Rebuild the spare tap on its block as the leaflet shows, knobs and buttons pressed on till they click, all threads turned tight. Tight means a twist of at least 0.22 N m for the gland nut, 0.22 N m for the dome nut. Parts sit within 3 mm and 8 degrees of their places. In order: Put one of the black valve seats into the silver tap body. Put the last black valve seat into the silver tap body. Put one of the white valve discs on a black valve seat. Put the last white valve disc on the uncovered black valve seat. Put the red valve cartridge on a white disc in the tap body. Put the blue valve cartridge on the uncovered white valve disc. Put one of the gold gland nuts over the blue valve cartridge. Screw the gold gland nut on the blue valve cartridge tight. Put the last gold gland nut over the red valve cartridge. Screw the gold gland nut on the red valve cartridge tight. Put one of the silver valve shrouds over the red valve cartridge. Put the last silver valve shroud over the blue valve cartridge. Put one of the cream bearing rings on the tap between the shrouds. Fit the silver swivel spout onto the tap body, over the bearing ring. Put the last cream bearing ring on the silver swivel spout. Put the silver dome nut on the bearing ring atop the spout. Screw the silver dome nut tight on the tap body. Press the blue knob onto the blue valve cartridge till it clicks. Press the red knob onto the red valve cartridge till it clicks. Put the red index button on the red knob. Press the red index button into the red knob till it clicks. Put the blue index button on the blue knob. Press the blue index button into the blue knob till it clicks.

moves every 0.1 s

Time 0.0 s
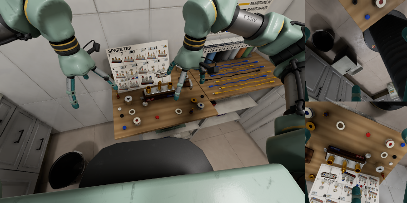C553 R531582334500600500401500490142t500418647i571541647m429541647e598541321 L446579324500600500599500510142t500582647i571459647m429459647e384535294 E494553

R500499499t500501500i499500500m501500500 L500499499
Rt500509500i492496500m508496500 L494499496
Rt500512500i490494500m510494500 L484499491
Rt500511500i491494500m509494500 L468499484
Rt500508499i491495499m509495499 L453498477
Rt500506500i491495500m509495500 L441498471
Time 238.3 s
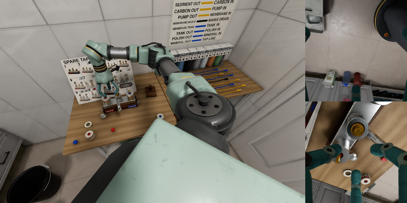C550 R437622367501600496533496406051t500466646i529517647m471517647e507568367 L382580193500600500554500584142t500582647i571459647m429459647e400541128 E443550

R446513452501500501500
R446520452501500501500
R448526453502500501500e446522471
R449530454e446526466
R453536457e449524465
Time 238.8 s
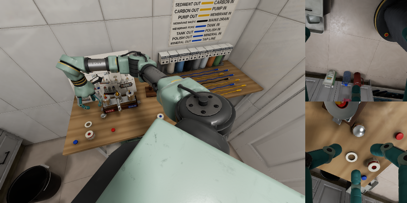C550 R417629349501600498533498406051t500466646i529517647m470517647e487574358 L382580193500600500554500584142t500582647i571459647m429459647e400541128 E443550

R457541460501500501500e455521465
R465543468
R473543475501500501500
R483538484
R491532491501500501500
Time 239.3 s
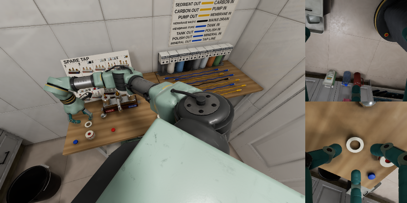C550 R403645337501600499533499405052t500466646i529517647m470517647e473581346 L382580193500600500554500584142t500582647i571459647m429459647e401541129 E443550

R497521496
hold
hold
hold
hold
R501506500
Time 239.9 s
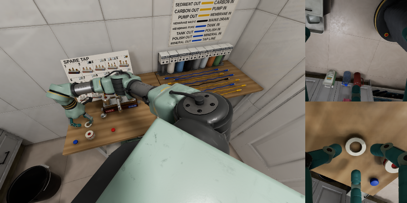C550 R402651336500600500533500405052t500466646i529517647m470517647e472585344 L382580193500600500554500584142t500582647i571459647m429459647e400541129 E443550

R502514500e497503496
R502521500
R502523500
R502521500
R502517499
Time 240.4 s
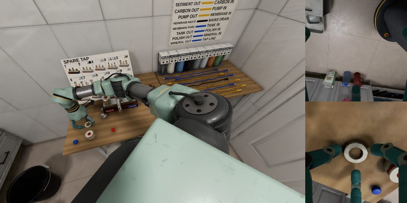C550 R402658336500600500533500405052t500466646i529517647m470517647e471587342 L382580193500600500554500584142t500582647i571459647m429459647e400541129 E443550

R502511500
hold
hold
Rt500504500i496498500m504498500
Rt500505500i496497500
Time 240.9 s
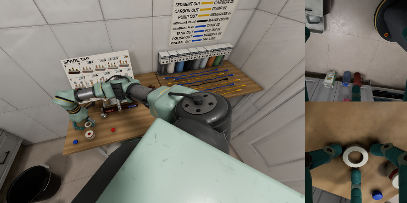C550 R402660336500600500533500405051t500467646i529517647m471517647e471588342 L382580194500600500554500584142t500582647i571459647m429459647e400541129 E443550

hold
Rt500505500i496497500m505497500
Rt500505500i496498500
Ri496498500m504497500
Rt500505500i496498500m504497500
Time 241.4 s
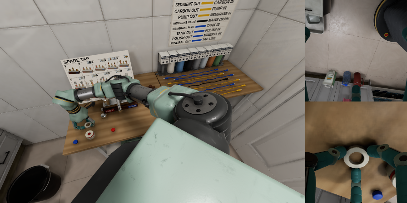C550 R402660336500600500533500405038t500475647i524514647m476514647e471588342 L382580194500600500554500584142t500582647i571459647m429459647e400541129 E443550

Rt500501500i499500500m501500500
Rt500503499i495497498m505497498
Rt500505498i492495497m508495497
Ri493495497
Rt500506498i493495497
hold
R502501500500500500500
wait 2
R503492500
R503482501
R505466503
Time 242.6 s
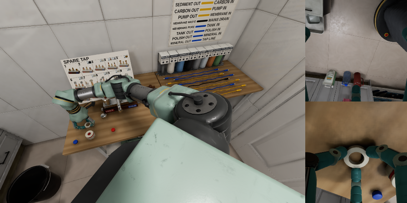C550 R402659336500600500533500406036t500475647i523513646m477513646e472588342 L382580194500600500554500584142t500582647i571459647m429459647e400541129 E443550

R507452506
R515443512
R523440518
R533443526
R540448533
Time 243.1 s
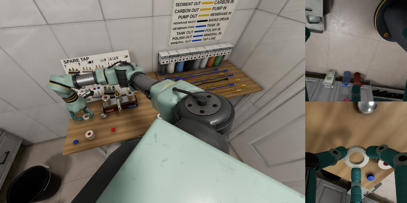C550 R407640341500600500533500405035t500475647i523513646m477513646e478576352 L382580193500600500554500584142t500582647i571459647m429459647e401541129 E443550

R546456538
R550463542
R552469544
R554474545
R554478545
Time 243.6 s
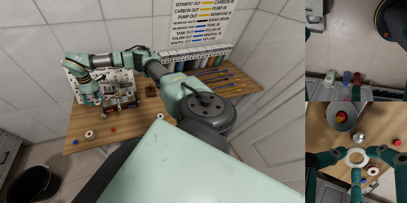C550 R425625356500600500533500405035t500475647i523513646m477513646e496567364 L382580193500600500554500584142t500582647i571459647m429459647e400541128 E443550

R553481544
R548485541
R543489536
R534496528
R525501520
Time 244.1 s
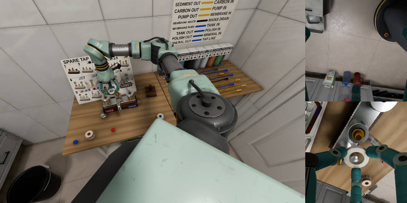C550 R443620372500600500533500405035t500475647i523513646m477513646e513562369 L382580193500600500554500584142t500582647i571459647m429459647e400541128 E443550

R515503512
hold
hold
hold
R502499500
hold
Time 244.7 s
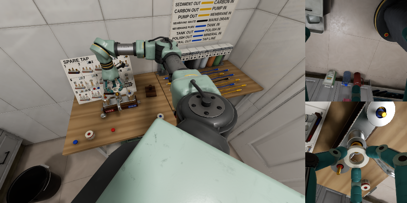C550 R446622375500600500533500406035t500475647i523513646m477513646e517562369 L382580193500600500554500584142t500582647i571459647m429459647e400541128 E443550

hold
R501502499
R501505498
R501509498
R501512499
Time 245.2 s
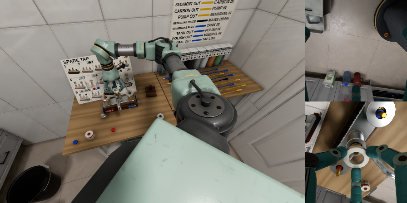C550 R446623374500600500533500405035t500475647i523513646m477513646e517563369 L382580193500600500554500584142t500582647i571459647m429459647e400541128 E443550

R501514499
R501515499i494495498m506495498
R501513499
R500510500
R501507500
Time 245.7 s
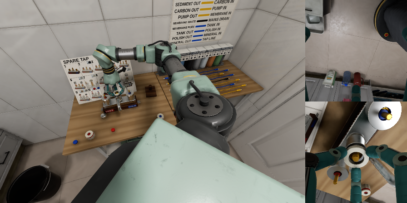C550 R446628374500600500533500406036t500475647i523513646m477513647e517566369 L382580193500600500554500584142t500582647i571459647m429459647e400541128 E443550

R501506500
R501504499
R501503499
hold
hold
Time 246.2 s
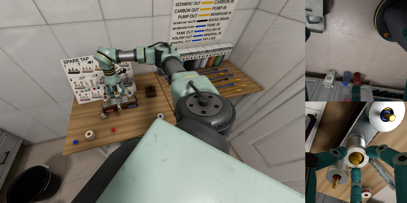C550 R446631374500600500533500405036t500475647i523513646m477513647e517567369 L382580193500600500554500584142t500582647i571459647m429459647e400541128 E443550

hold
Rt500505498i496496498m505497498
Rt500502499i498499499m502499499
Rt500499500i501500500m499500500
Rt500498500i502501500m498501500
Rt500497500i503502500m497501500
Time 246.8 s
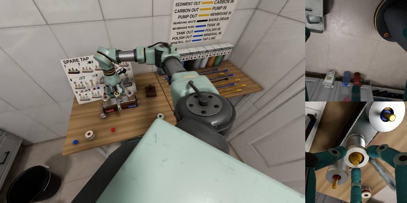C550 R446631374500600500533500405039t500474647i524514647m476514647e517567369 L382580193500600500554500584142t500582647i571459647m429459647e400541128 E443550

Rt500496500i504502500m496502500
Rt500496500i502501500m498501500
Rt500497500i501501500m499501500
hold
hold
R501489500
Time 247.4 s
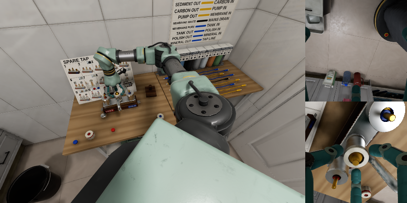C550 R446631374500600500533500405046t500469647i527515647m473516647e517567369 L382580193500600500554500584142t500582647i571459647m429459647e400541128 E443550

R499479498t500498500i502501500m498501500
R492471492
R484471483500497500500m499501500
R477481475500484500500
R473492471500468500500
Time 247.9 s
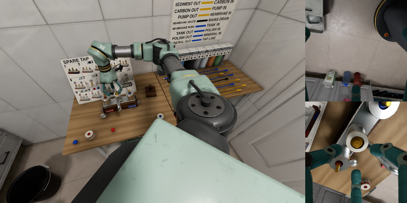C550 R442623371500600500536500407050t500467647i529516647m472517647e513563369 L382580193500600500554500584142t500582647i571459647m429459647e400541128 E443550

R472501472500453500500
R474505473500443500500
R476506475500438500500
R477506476500436500500
R478506476500436501500
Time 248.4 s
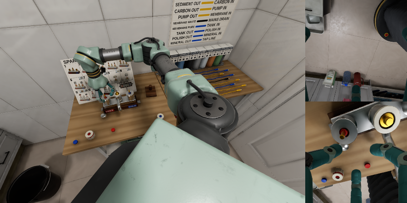C550 R432624361501600500588500452050t500467647i529516647m472517647e503561366 L382580193500600500554500584142t500582647i571459647m429459647e400541128 E443550

R477506476500436501500
R479508477500436501500e475500491
R481511480500435500500
R486518485500435500500
R491525490500435500500
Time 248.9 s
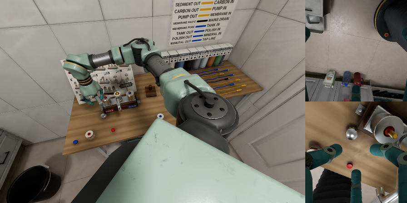C550 R424628353500600500594500534050t500467647i529516647m472517647e493561364 L382580193500600500554500584142t500582647i571459647m429459647e400541128 E443550

R496530494500435500500
R498533497500437500500
R500535498499448500500
R500537499500462501500
R501536499500478501500
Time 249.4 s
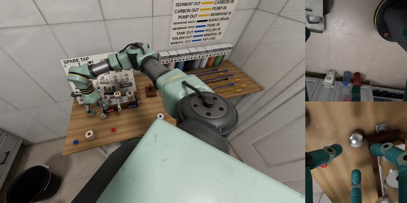C550 R422641351500600500545500589050t500467647i529516647m472517647e490564362 L382580193500600500554500584142t500582647i571459647m429459647e400541128 E443550

R501532499500489501500
R501522500
hold
hold
hold
